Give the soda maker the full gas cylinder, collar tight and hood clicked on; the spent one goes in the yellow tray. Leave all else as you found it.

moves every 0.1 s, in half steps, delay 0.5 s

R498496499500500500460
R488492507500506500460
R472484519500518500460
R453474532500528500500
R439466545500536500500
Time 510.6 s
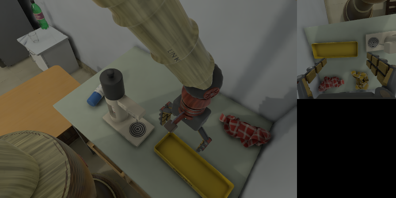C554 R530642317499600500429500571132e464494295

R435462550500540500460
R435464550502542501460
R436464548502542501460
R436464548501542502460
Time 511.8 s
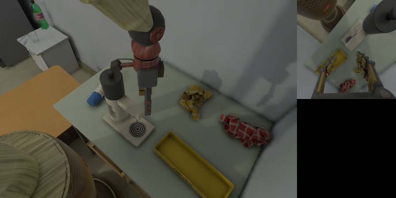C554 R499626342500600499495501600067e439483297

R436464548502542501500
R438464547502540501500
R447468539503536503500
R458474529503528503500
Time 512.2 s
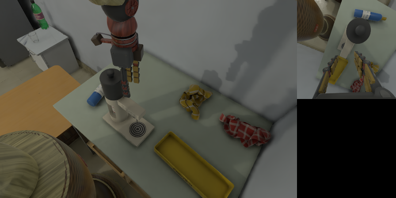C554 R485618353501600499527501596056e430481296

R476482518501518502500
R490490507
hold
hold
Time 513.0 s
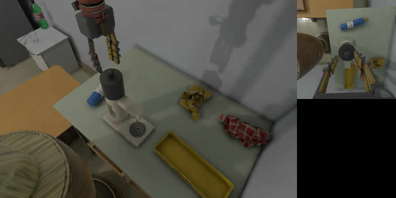C554 R467608367500600499564500577056e421478295

R499494496
R500494494
hold
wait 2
R502524499500500500490
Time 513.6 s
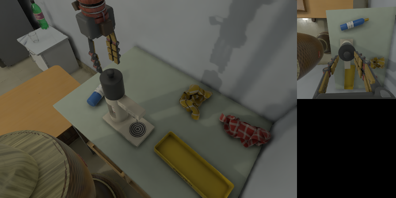C554 R467608367500600499564500577056e421478295

R503552497
R503556497
R503540497
R502520494
R499504496
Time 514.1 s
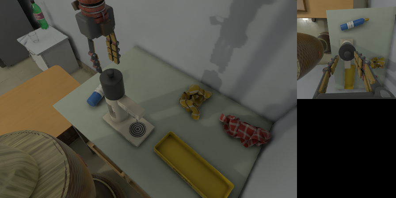C554 R467608367500600499564500577056e421478294

hold
hold
hold
hold
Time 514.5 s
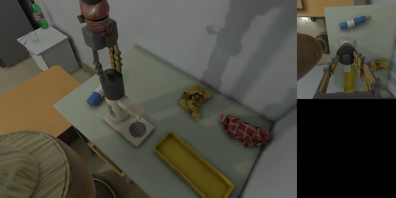C554 R467619367500600499564501577051e425481300

R501496496500502500460
R499496496502502501460
R499496496502500501460
hold
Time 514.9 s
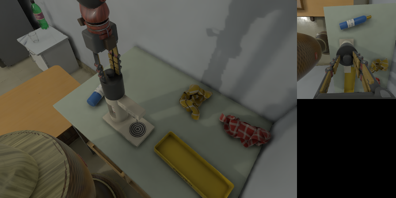C554 R467620367500600499564500577046e425481301

hold
R501498498500500500460
R501498498500500500462
hold
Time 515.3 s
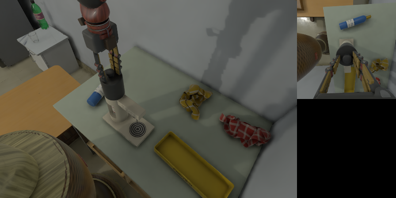C554 R467620367500600500564500576046e425481300

hold
hold
hold
hold
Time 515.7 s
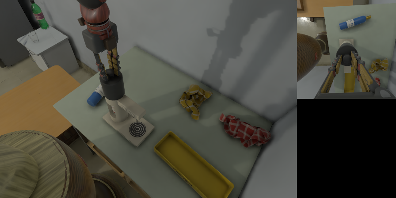C554 R467620367500600500564500577031e425481300

R499488496
R499470496
R499444496
R499418498
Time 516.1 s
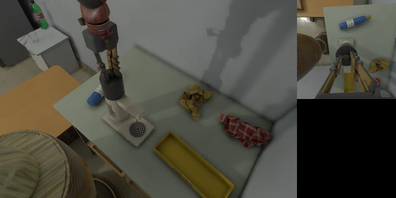C554 R467620367500600500564500577028e425481300

R504404501
R513402506
R532418520
R554444537
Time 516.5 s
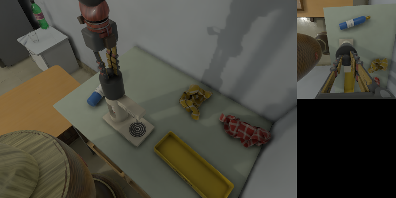C554 R467617367500600500564500577028e424480299

R568476551
R573506557
R559538555
R537564546
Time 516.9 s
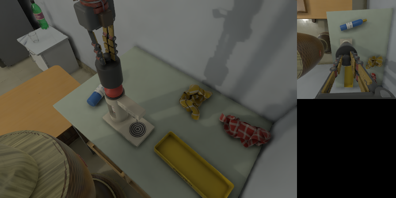C554 R468599367500600500564500577027e419477291

R516582538
R505592533
R503596532
R503600532
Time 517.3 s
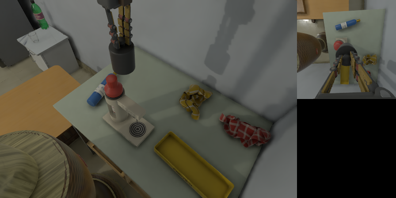C554 R482593378499600499564502577027e427479301

R503600532
R501598532
R501596532
R501598532
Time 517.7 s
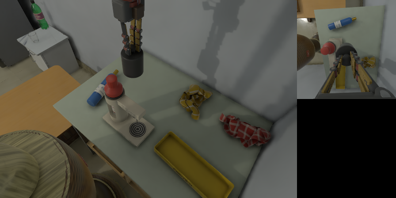C554 R487610388499600499564501577027e436486314

R499598531
R500598527
R501592519
R499580510
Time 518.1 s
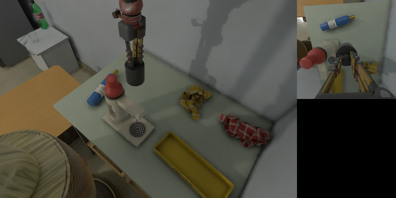C554 R488633396499600499564501577027e444496328

R499562502
R499542498
R499522498
R499506498
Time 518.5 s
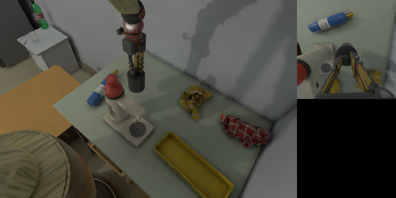C554 R488655403499600499564501577027e450509341

hold
hold
R501498496500500500528
hold
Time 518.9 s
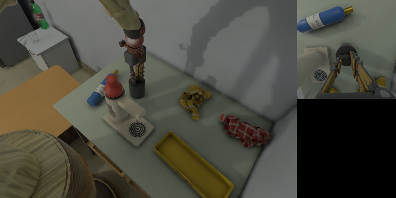C554 R489670405500600499564501577027e454518348

hold
R499498498
R499498498
hold
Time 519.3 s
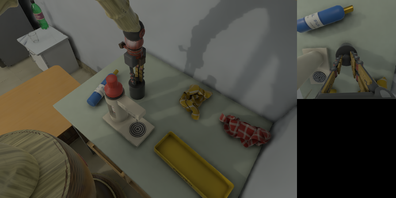C554 R488671405500600500564500577027e454519348

hold
R501492496
R499472496
R497446495500504500500
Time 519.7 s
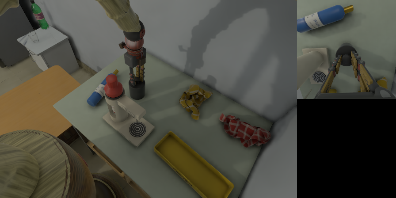C554 R488671405500600500564501577039e454519348

R495422488500512500500
R490410478500522500500
R486410471500532500500
R482416463500540500500
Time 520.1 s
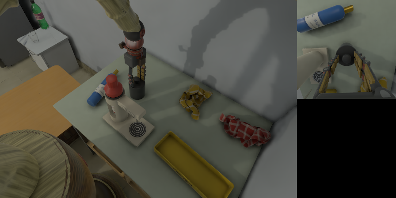C554 R488671404500600499564501577056e454519348

R480422461500544500500
R480426461499546502500
R480430461499546502500
R479434456499546502500
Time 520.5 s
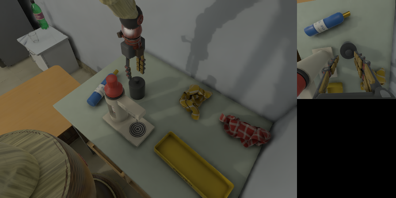C554 R487654402500600500573500568056e449509341

R476440453499544502500
R473448448498544501500
R471456444498546501500
R469462441499546502500
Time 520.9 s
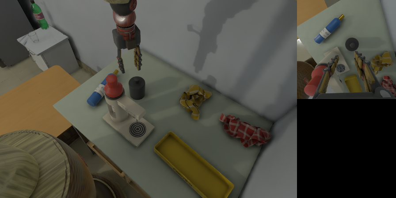C554 R482638394501600501592499540056e442497329

R468470439499544502500
R468476439499540502500
R472484446498534501500
R479492458498526501500
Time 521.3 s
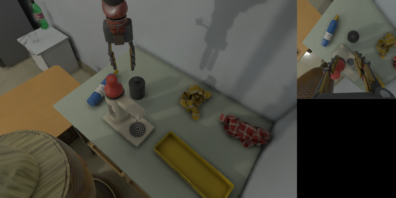C554 R477626384500600500600499507056e435488317

R488496476498514499500
R495498490500504500500
hold
hold
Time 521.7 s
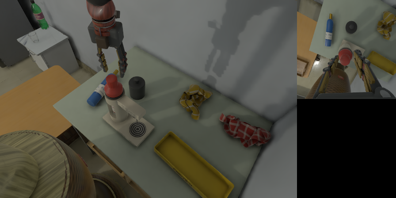C554 R470620371500600501597500475056e428483304

hold
hold
R501522498e514506525
R500546500e523514542
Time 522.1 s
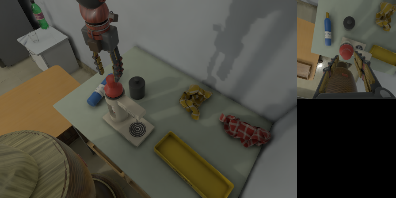C554 R467620367500600500594500466056e425481300

R499552502e523518542
R499540502e518516532
R499520498e509510519
Re504504509
R500496494
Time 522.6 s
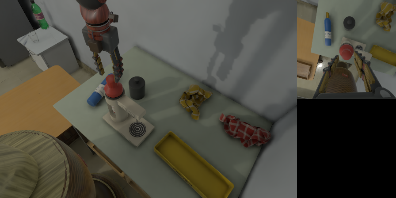C554 R467622367500600500594500467056e426481301

hold
R501498498500500500460
R501498498500500500460
R501496498500500500460
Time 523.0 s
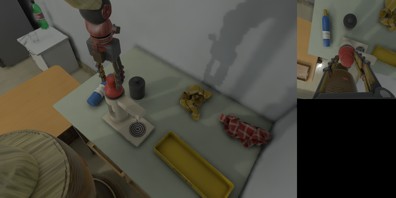C554 R467631368500600500594500467056e429484308

hold
R499496496500500500460
R499498496500500500460
R499498498500500500460
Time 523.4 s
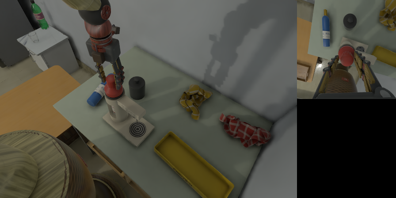C554 R467631368500600500594500467056e429484307

hold
hold
hold
hold
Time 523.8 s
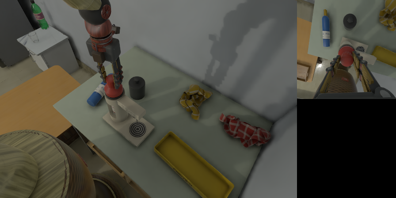C554 R468631368500600500594500467041e429484307

R499498498500488500500
R499498498500468500500
R499498498500432500500
R499498498500400500500
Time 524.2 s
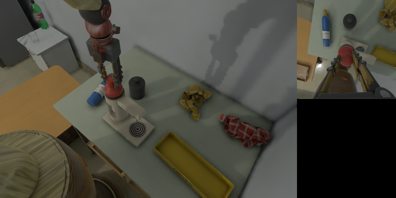C554 R468631368500600500594500467040e429484307

R499498498498386499500
R499498498498382499500
R499498498500384500500
R499498496500384500500
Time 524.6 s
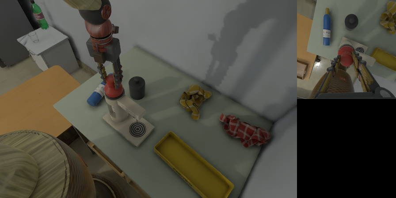C554 R468631368500600500597500477040e429484307

R499498496501384498500
R499498496501386498500
R499498498501386498500
R501498498501384498500
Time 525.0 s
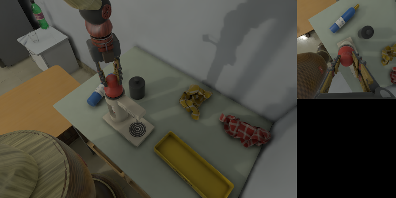C554 R467631368500600500584500555040e429484307

R501498498501384498500
R499498498501384498500
R499498498501384498500
R499498498501386498500
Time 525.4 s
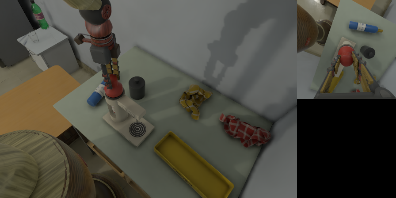C554 R467631367500600500511500599040e429484307

R499498498499386498500
R498498499499384498500
R498498499501384498500
R498498499501386498500
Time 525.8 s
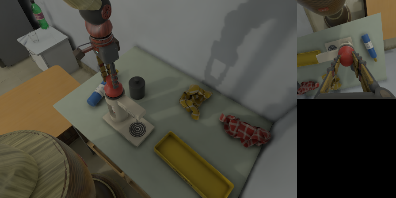C554 R468631367500600500431500572040e429484307

R496498499501386498500
R497498497501384498500
R497498497501384498500
R497498497501384496500
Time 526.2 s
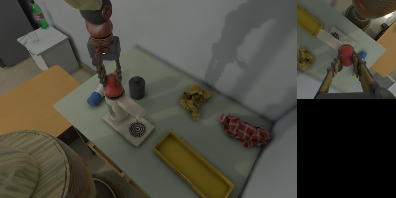C554 R468630367499600500400499493040e429484307

R497498497501384498500
R497498497502386499500
R497498497502386501500
R497498495500392500500
